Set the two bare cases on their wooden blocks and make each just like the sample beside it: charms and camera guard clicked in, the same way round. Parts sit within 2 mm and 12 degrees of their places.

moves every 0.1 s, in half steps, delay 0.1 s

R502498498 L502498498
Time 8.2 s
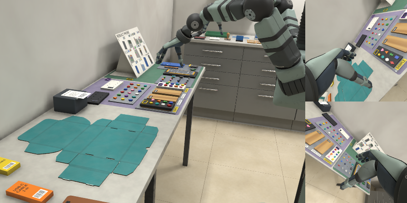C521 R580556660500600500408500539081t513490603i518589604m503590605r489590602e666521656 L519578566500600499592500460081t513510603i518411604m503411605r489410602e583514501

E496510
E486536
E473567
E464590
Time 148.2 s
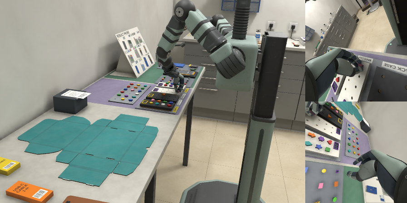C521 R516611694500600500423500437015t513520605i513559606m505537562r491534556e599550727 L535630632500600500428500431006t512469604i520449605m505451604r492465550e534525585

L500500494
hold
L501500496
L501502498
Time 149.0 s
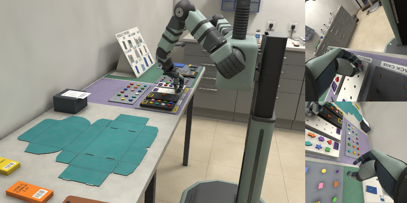C521 R516611694500600500423500437015t513520605i513559606m505537562r491534556e599550727 L535631631500600500428500431006t512469604i520450605m505451604r492465549e533525585

hold
hold
L501500498i500502499
Lt500498500i500501500m500501500
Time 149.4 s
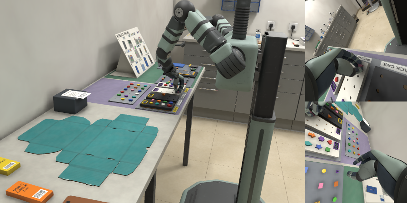C521 R516611694500600500423500437015t513520605i513559606m505537562r491534556e599550727 L535632631500600500428500431006t512469604i520450605m505451604r492465549e533526585

L501500498t500501500i500499500m500499500
hold
Lt500501500i500499500m500499500
Lt500501500i500499500m500499500
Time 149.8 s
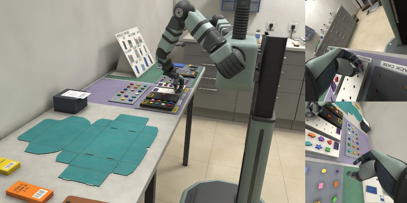C521 R516611694500600500423500437015t513520605i513559606m505537562r491534556e599550727 L535632631500600500428500431008t512471605i520449605m505450605r492465549e533526585

Lt500502500i500498500m500497500
L501498498t500506500i500494500m500494500r500500501
L501490498t501506500i500493500m500493500r500501503
L501482498i500496500r500501505
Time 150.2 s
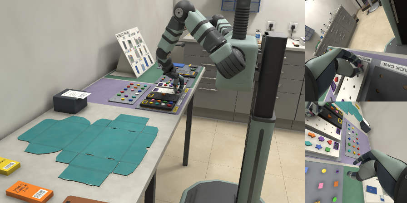C521 R516611694500600500423500437015t513520605i513559606m505537562r491534556e599550727 L535632631500600500428500431013t512473605i520446605m505447605r492465549e533526585

L501478498i500500501m500499501
L501478498i500502500r500500503
Lr500500502
L501496498
